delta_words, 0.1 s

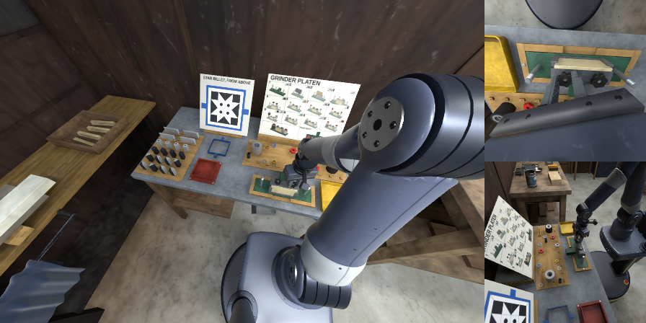R 217 609 325, 0 100 0, -99 0 -12, 26. Base. Camera 703, 0 81 59, 100 0 0

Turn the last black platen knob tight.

R up 1 tipaway 0 open 15 B500500500
